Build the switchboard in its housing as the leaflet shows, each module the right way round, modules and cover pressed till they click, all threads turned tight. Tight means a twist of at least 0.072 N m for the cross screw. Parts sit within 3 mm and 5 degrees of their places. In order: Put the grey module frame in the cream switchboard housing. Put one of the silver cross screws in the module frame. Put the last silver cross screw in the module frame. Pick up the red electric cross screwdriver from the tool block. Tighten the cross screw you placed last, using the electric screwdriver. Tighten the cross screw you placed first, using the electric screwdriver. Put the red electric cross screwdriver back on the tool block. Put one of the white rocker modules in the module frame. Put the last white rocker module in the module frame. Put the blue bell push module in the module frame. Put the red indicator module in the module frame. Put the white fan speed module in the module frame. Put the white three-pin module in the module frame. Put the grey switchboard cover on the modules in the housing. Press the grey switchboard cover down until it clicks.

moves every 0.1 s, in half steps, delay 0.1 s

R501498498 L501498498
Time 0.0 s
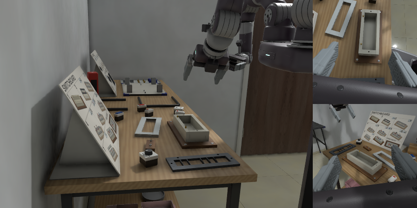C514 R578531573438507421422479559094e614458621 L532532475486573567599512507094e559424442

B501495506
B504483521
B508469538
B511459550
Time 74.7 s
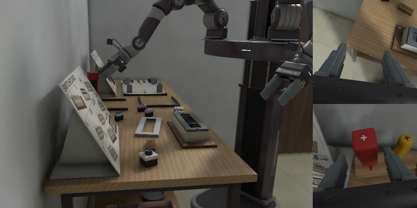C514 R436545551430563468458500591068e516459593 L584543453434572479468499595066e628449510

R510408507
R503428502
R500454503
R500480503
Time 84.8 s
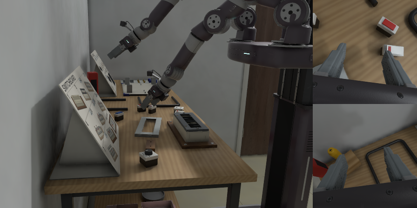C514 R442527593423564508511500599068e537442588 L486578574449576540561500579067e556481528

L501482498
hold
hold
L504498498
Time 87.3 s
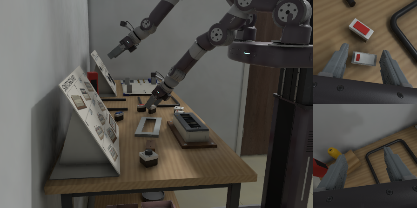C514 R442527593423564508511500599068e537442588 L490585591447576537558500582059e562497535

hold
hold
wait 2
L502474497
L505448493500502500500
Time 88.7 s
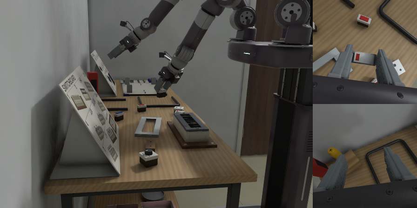C514 R442527593423564508511500599068e537442588 L502558567460576551579501561044e562459519

L561488396501526498500
L561496396500526497500
L561506396500528497500
L558512396500528500500
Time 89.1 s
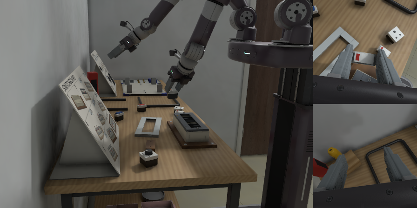C514 R442527593423564508511500599068e537442588 L514556545470576558589500545044e564451505

L556522402500530500500
L552530415500530500500
L540532435498528499500
L528530456498522499500
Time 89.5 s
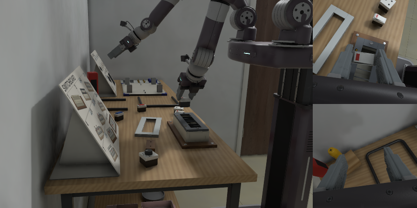C514 R442527593423564508511500599068e537442588 L526560524483576563597501525044e562453490

L515518479498512499500
hold
L503498500
L503498500
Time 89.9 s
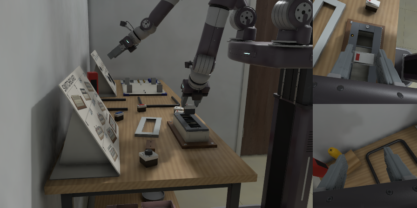C514 R442527593423564508511500599068e537442588 L529565518490576564599500516044e559456485

hold
L502504501
L502508504
L502508504
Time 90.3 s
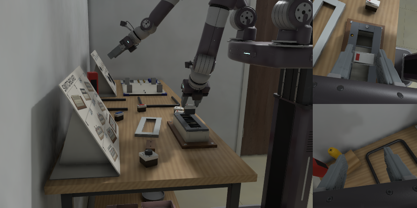C514 R442527593423564508511500599068e537442588 L529565518490577563599500516044e559457485

L502508501
L503510500
L503510500
L503510500
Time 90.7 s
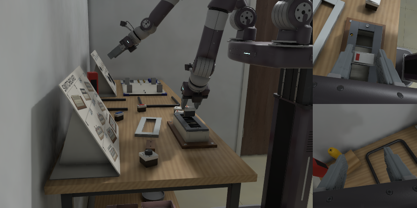C514 R442527593423564508511500599068e537442588 L529568519490577564599500516044e559459485

L503510500
L503510500
L502510501
L502506501
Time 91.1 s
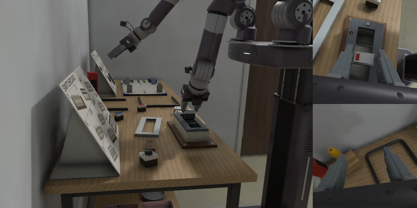C514 R442527593423564508511500599068e537442588 L529570519490577564599500516044e558462485

hold
hold
L503500500
L503512500
L501524498
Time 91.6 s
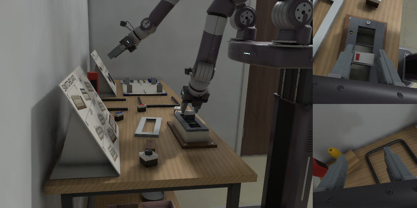C514 R442527593423564508511500599068e537442588 L529571519490577563599500516044e558462485

L503526500
L503522500
L503516500
L503512500
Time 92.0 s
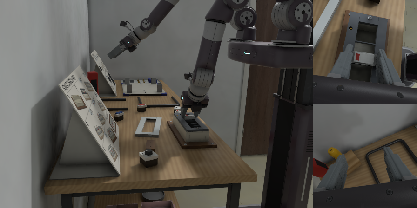C514 R442527593423564508511500599068e537442588 L529577519490576564599500515044e557467485

L503514500
hold
hold
hold
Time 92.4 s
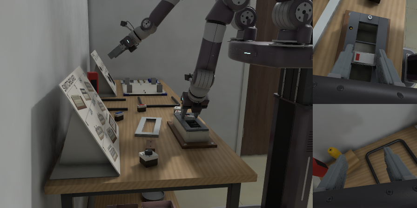C514 R442527593423564508511500599068e537442588 L529577519489576564599501515044e556468485

hold
L503504500500500500500
L501498498
L501496498
hold
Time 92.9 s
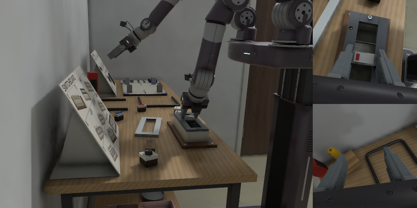C514 R442528593423564508511500599068e537442588 L529577519490576564599501515044e557468485

hold
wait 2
L503498500
hold
hold
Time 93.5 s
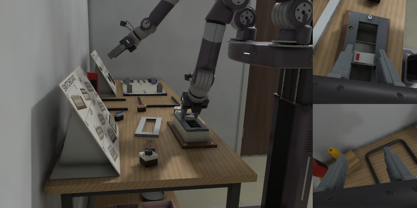C514 R442527593423564508511500599068e537442588 L529577519489576564599501515044e557467485

hold
L503498500500500500514
hold
hold
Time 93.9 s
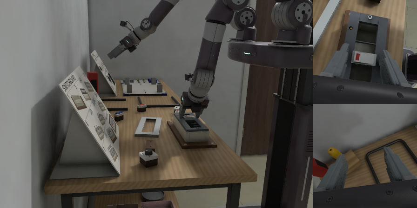C514 R442527593423564508511500599068e537442588 L529577519489576564599501516058e557467485

hold
L500490500
L500468500
L501450513502502501505
L499444543500504500500
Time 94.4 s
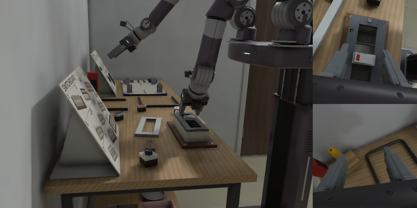C514 R442527593423564508511500599068e537442588 L529572519489576564599501515058e557465485

L496452575500508500505
L495472601501508498500
L494492613501508498500
L493506615500508500500
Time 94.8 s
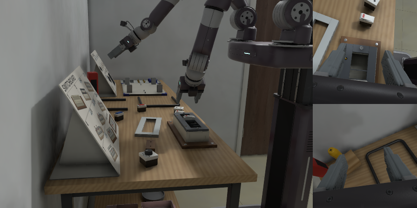C514 R442527593423564508511500599068e537442588 L528564537493576564599500511067e558457496

L494518610500506500500
L495532601502506501500
L496540585502506501500
L499538558502504501500
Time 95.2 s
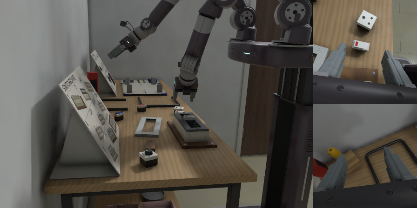C514 R442527593423564508511500599068e537442588 L527570560497577564600500505067e557462511

L499530533502502501500
L501516513
hold
L501498498
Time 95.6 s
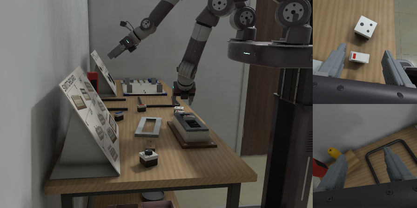C514 R442527593423564508511500599068e537442588 L526575567498576565600500503067e556469517

hold
hold
L498512503500502500495
L493526507500504500492
L493532507
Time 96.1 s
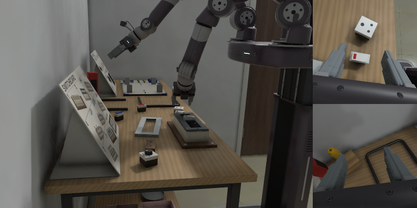C514 R442527593423564508511500599068e537442588 L526576567498576565600500503062e555470518

L497532505
L500532500
L501526498
L502514497
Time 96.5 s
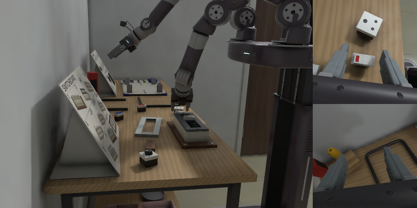C514 R442527593423564508511500599068e537442588 L524584568499576565600500501059e553479519

hold
hold
L503498500500500500474
hold
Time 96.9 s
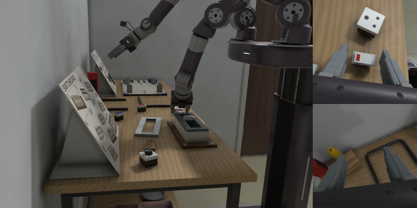C514 R442527593423564508511500599068e537442588 L524586568499576565600500502059e553480519

hold
hold
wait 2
L502472497
L503444492
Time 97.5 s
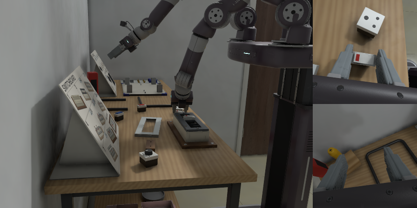C514 R442527593423564508511500599068e537442588 L524586568499576565600500502044e553480519

L506420475500498500500
L509408452500496500500
L510412426500496500500
L513428409500496497500
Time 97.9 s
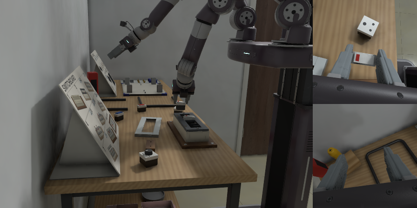C514 R442527593423564508511500599068e537442588 L525570563497576564600501504044e556465515

L514444395500496497500
L516458387501496498500
L516474382501496498500
L518486381498496499500
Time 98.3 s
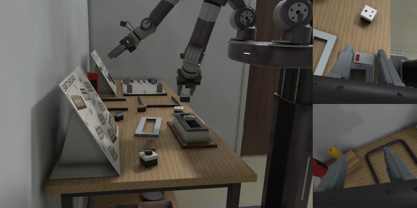C514 R442527593423564508511500599068e537442588 L527558541494576565600501508044e559451500

L516498379498496499500
R503498500 L518508381498496499500
L516522387498494499500
L515532398498494499500
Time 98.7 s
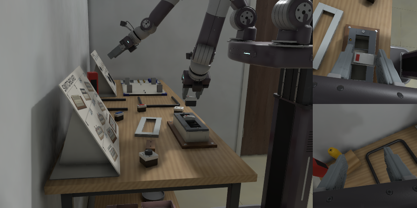C514 R442527593423564508511500599068e537442588 L531557512492576564599501512044e561451479

L512534423498496499500
L508532450498496499500
L504520476
hold
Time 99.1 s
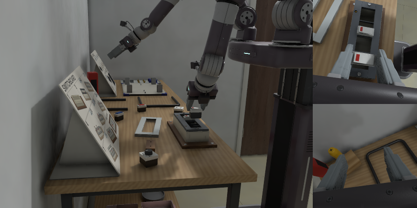C514 R442527592423564508511500599068e537442588 L532564498491576564599500515044e561456471

L501498498
L503498500
hold
L503504500
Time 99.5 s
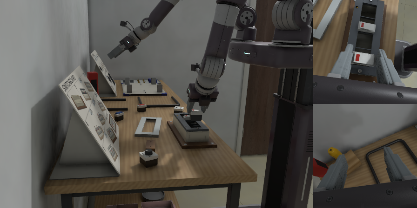C514 R442527593423564508511500599068e537442588 L533565497490577564599500515044e561457470

L501508498
L501510498
L503510500
L502510501499498502500
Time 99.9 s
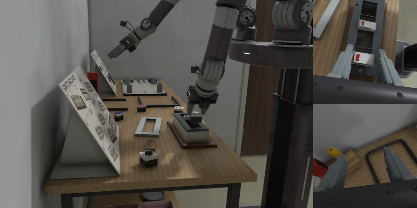C514 R442527592423564508511500599068e537442588 L533567496491576564599500515044e560459470

L502510501
L502510501
L503510500
L503508500
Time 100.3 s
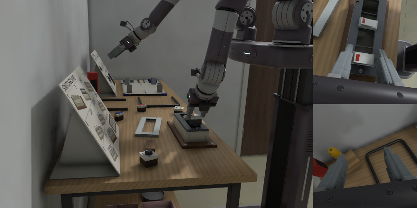C514 R442527593423564508511500599068e537442588 L532569496490577563599500516044e560460470

L502508501
L502508501
hold
hold
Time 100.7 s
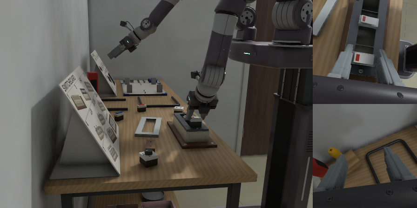C514 R442527592423564508511500599068e537442588 L532571496490577563599500516044e559462469

hold
hold
hold
L502498501
L500498503
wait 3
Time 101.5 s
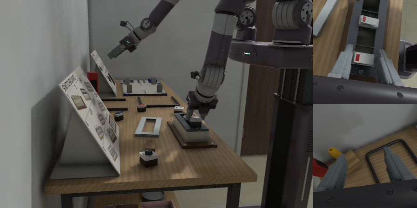C514 R442527593423564508511500599068e537442588 L532571497490577563599500516044e559462470

L503512500
L503526500
L500528500
Re498500499 L502524501e502526501
L502516501
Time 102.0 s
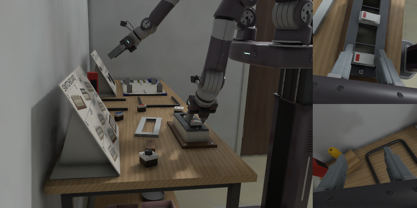C514 R442527592423564508511500599068e537442588 L532576497490576564599500516044e558467469

L502512501
hold
hold
hold
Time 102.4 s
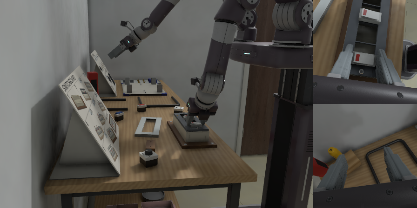C514 R442527593423564508511500599068e537442588 L533577496490576564599500516044e559468469

hold
hold
L500504500
L500496500500500500500
hold
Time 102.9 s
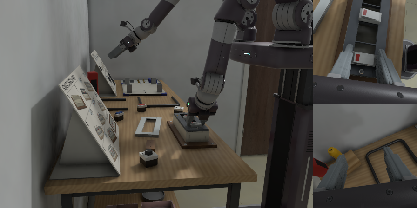C514 R442528593423564508511500599068e537442588 L533577496490576564599500516044e559468469

hold
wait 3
L502498501
hold
hold
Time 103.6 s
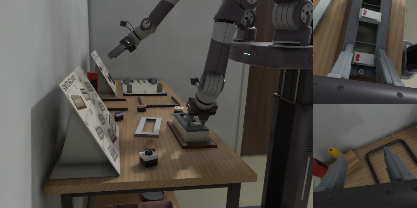C514 R442527592423564508511500599068e537442588 L533577496490576564599500516044e559468469

hold
L502498501500500500514
hold
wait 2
R507500505500504500500 L503490500
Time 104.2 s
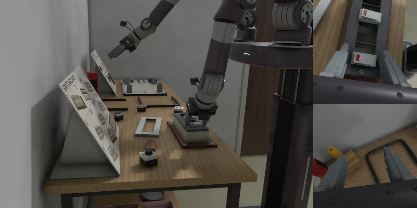C514 R442527593423564508511500599068e537442588 L532577497490576564599500516058e559468469

R520502517498516499500 L500468500
R536510532500528497500 L489450509502494501503
R553520549500540497500 L463448528502482501500
R565534560499550494500 L438458547502472501500
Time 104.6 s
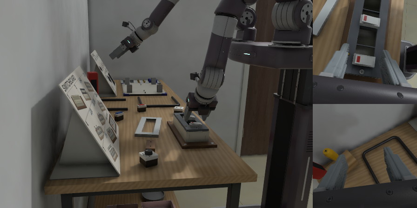C514 R446528596425564516521500598068e537440588 L531571497489576564598500517061e560463470

R572548565499554494500 L419472560503470502500
R572562565499556494500 L407484567503470502504
R570570561496556495500 L403492569503472502500
R567576554496554495500 L405496570503476502500
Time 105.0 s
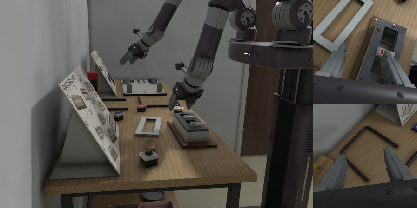C514 R460538609438567541556500583068e535441586 L515565509475575561593500537065e557459481

R560578547498552496500 L406496568503478502500
R548574536498548496500 L406498568500476503500
R536560525498538496500 L406502568500476503500
R524540514498526499500 L406506568502478504503
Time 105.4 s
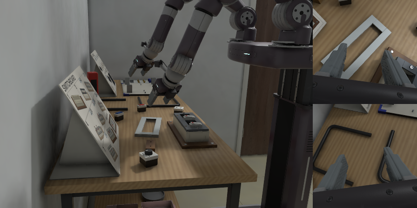C514 R471554619459570559582500557068e529452586 L494564525465574557585500553065e551463493

R514518505 L406508568502478504500
R506504499500504500500 L406510568502476504500
R503498500 L407514567502474504500
L409520563501474506500
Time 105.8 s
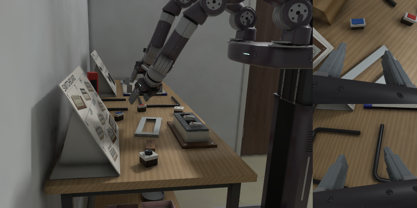C514 R474560621467571563589500546068e527457585 L474566540455573552576499566068e544471504

L414526560501472506500
L428528550501472506500
L449528535500476503500
L466520520500482503500
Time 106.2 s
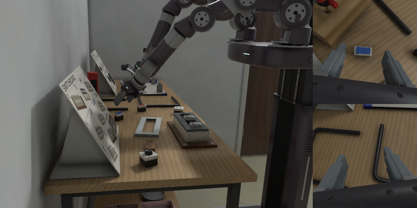C514 R474560621467571563589500546068e527457585 L456572553445571543562500579068e539485514

L484510509
hold
hold
L502498497
